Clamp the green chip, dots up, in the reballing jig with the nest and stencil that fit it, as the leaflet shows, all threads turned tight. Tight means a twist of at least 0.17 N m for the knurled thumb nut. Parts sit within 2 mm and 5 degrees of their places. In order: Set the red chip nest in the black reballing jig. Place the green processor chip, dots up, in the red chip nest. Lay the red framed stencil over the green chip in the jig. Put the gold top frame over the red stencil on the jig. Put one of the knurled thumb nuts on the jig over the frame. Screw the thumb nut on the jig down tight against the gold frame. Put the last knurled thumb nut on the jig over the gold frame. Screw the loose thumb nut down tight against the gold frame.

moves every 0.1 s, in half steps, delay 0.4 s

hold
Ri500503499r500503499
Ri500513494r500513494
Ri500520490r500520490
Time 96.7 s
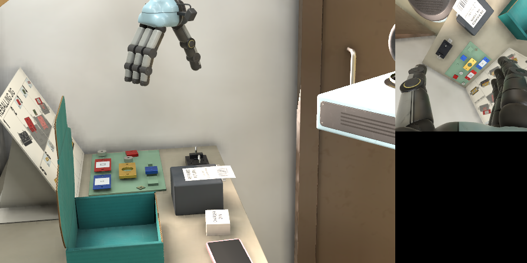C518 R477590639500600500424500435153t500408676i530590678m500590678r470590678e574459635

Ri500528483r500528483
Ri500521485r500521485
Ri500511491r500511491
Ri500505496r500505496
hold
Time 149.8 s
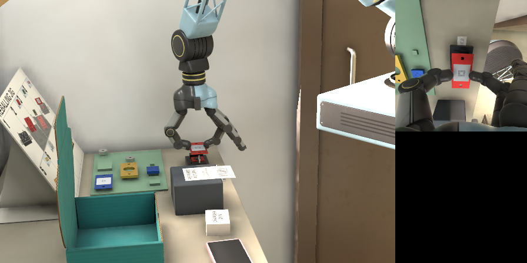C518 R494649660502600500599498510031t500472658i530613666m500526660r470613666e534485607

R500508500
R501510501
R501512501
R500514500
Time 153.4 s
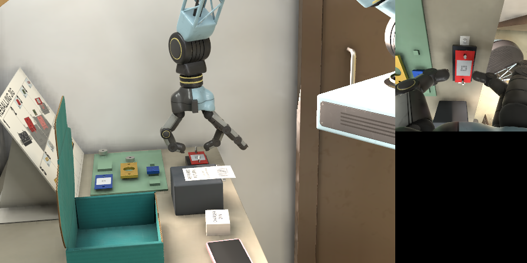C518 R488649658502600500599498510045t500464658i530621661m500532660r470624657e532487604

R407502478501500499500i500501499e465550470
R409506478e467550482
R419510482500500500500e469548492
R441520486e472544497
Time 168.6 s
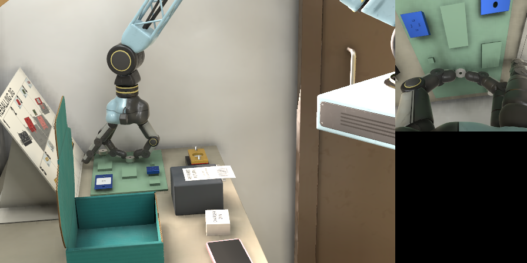C518 R448658672497600500400497510018t500477657i530613666m500518660r470610667e525504651

Ri500497502
hold
R503496500500498500500
R503482500500490500500
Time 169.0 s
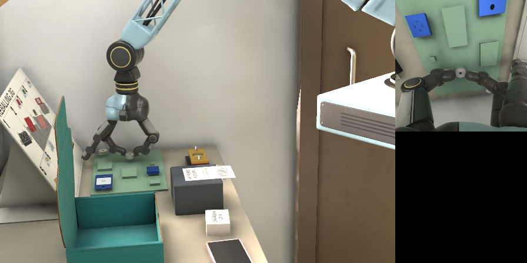C518 R448656672497600500400497510018t500477657i530611667m500518660r470611667e526503651

R506464497500482500500
R520448491500472500500
R540444483500462500500
R562458474500454500500
R579480466499452499500
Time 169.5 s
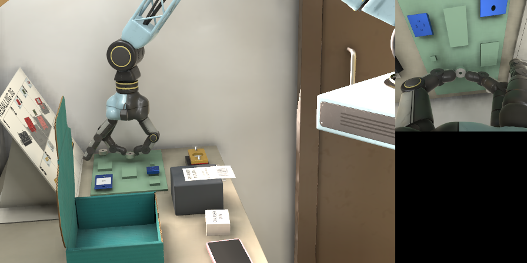C518 R448654671497600500400497504018t500477657i530610668m500518660r470611667e528500651

R586494461499450499500
R586498461499450499500
R589498461499452499500t500502499
R588500460499452499500
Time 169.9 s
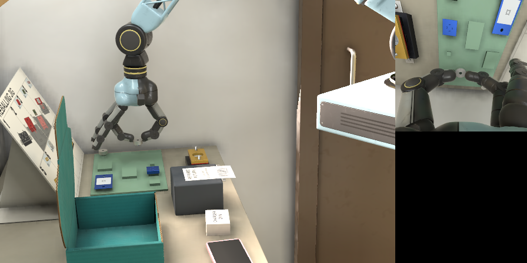C518 R458644667497600500403497475018t500477657i530610668m500518660r470611667e538489653

R583500464499454499500
R576502469499458499500
R559506474500472500500m500497499
R544510481499486499500
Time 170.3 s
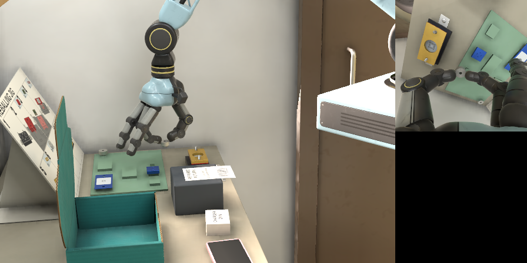C518 R477644658497600498419497441018t500477657i530610668m500518660r470611667e548481654

R527512487
R514512494
R506508497
hold
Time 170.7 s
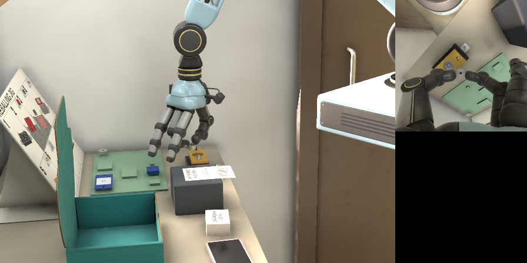C518 R491645652497600498437496422018t500477657i530610668m500518660r470611667e553477654

hold
hold
R499502501
R499504504
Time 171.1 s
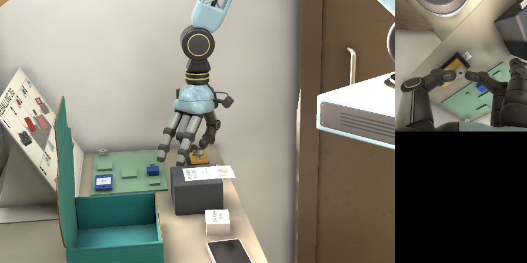C518 R494647650498600497438496422018t500477657i530610668m500518660r470611667e553477654

R500506503
R500506500
R500506500
R500506500
R500506500
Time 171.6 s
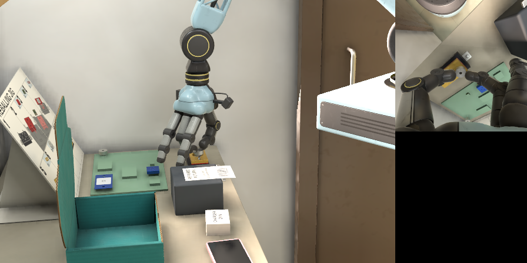C518 R494648651498600497438496422018t500477657i530610668m500518660r470611667e552478655

R500506500
hold
hold
R501502499504500499500
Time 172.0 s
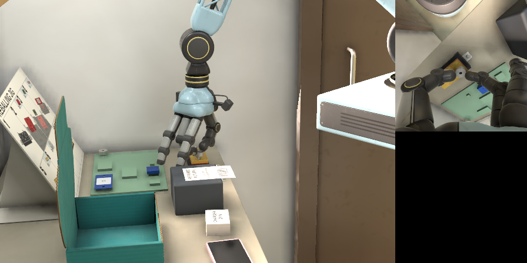C518 R494649651498600497438496422018t500477657i530610668m500518660r470611667e551479655

R501504499506500497500
hold
R501502499
hold
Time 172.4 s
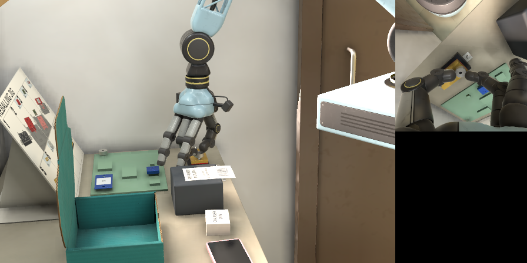C518 R494650651498600498438497422018t500477657i530610668m500518660r470611667e550479654

hold
R501502499501544499500t500504499m500495498
R503502500500590500500t500507498i500497502m500491497r500496503
R500502500500608500500t500508497i500494504m500489495r500493504
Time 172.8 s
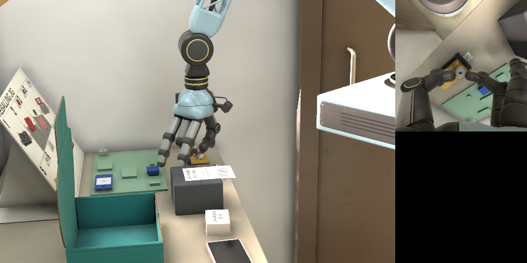C518 R494650651499600500438499422018t500477657i530610668m500518659r470611667e549479652

R501502501500608500500i500493504r500492505
R500502500500610500500i500493504r500492505
R500502500500610500500i500495503r500492504
R500502500500610500500i500494503r500493503
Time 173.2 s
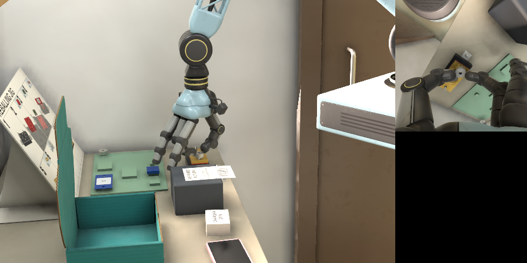C518 R494650651499600500411499454018t500477658i530609669m500518660r470609669e547478645

R500502500500608500500
R501502501500608500500
R501502501500610500500i500497501r500499501
R501502501501610499500
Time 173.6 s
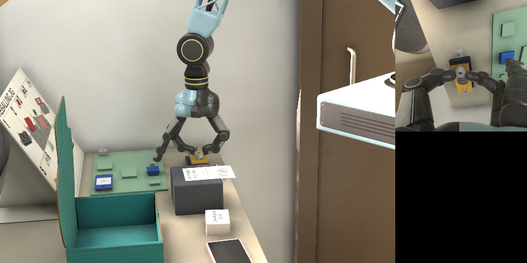C518 R494650651499600500410500543017t500478658i530600674m500518660r470597675e545477635

R501502501501610499500
R501502501500610500500
R501502501500608500500
R501502501501608499500
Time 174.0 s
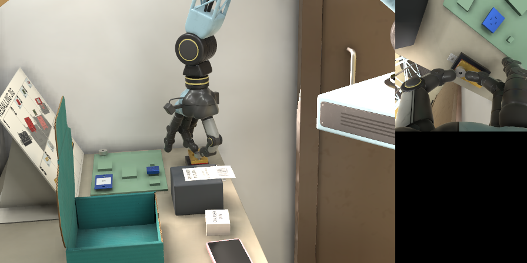C518 R495650651500600499469500595017t500478658i530596676m500518660r470596676e542478625

R501502501501610499500
R501502501503608500500
R501502501503604500500
R501502501500602500500e480524438
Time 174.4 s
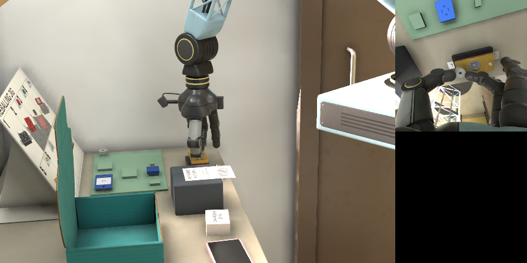C518 R495650651500600499538501592017t500477658i530595676m500518660r470595676e539480614

R501502501500602500500
R501502501501598499500
R501502501501596499500
R501502501500596500500
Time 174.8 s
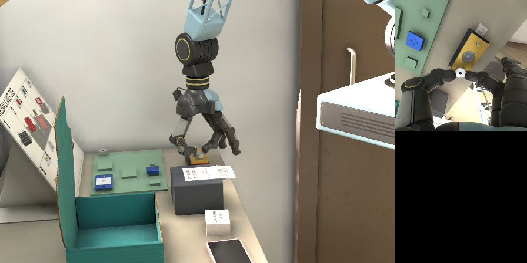C518 R495650651500600500593500538017t500477658i530595676m500518660r470595676e536484601

R501502501500596500500
R503502503500586500500
R503502503501552499500
hold
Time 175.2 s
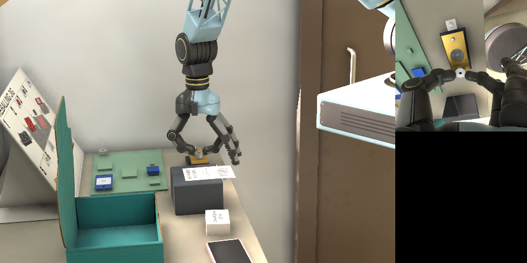C518 R495650650499600500591500458017t500477658i530595676m500518660r470595676e533489590

hold
Ri500499500m500490495r500499500
Rt500504498m500495498
Rt500499500i500501500m500499500r500501500
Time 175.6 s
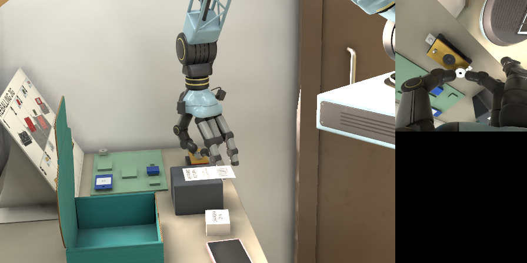C518 R495650650500600500567500426017t500478658i530595676m500518660r470595676e531493584

Ri500501500m500501500r500501500
Rt500499500
Rt500498500m500502500
R500500500t500497500m500502500
Rt500496500m500505500
Ri500508496r500508496
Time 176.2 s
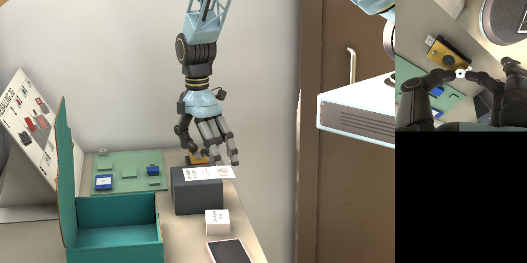C518 R495650651500600500567500426019t500477658i530596676m500518660r470595676e531493584

Rt500499500i500517491r500517491
Ri500519488r500517490
R500500500499476501500i500516489r500514490
R501500501500440500500i500513490r500510493
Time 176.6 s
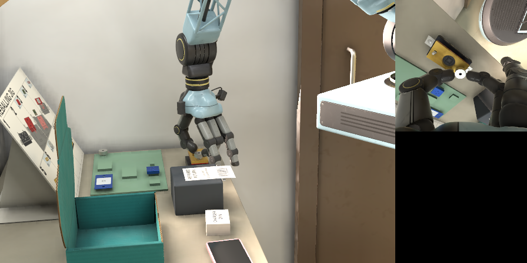C518 R495650651500600500567500426026t500474658i530597675m500523660r470597676e531493584

R500500503500414500500i500509493r500511491
R501500501500406500500i500506495r500508493e512478545
R500498503500404500500
R501500501500404500500
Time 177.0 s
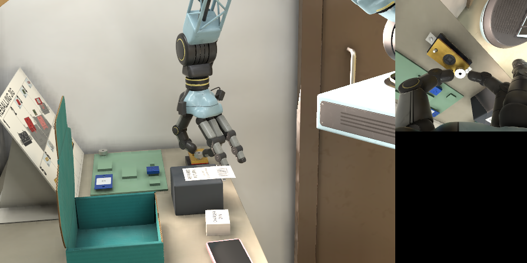C518 R495650651500600500586500448027t500473658i530621661m500524660r470618663e532491587

R499500501500402500500
R500500503500398500500
R499498501500396500500r500501500
R500500500499396499500
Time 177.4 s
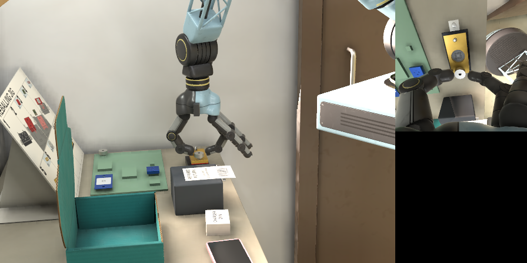C518 R495650651500600500600500509027t500473658i530624657m500524660r470624657e534486598

R500500500499396499500
R499500501500396500500
R500498500499396501500
R500498500497396500500
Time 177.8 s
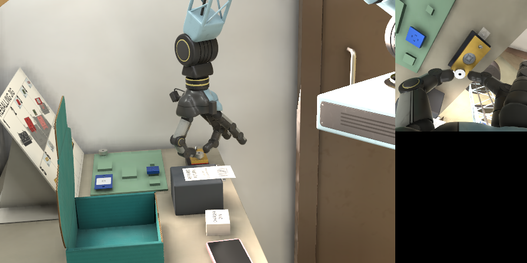C518 R495650651500600500564500577027t500473658i530624657m500524660r470625656e537481609

R500500500499396499500
R497500500500396500500
R499500499499396501500
R500500500499396501500
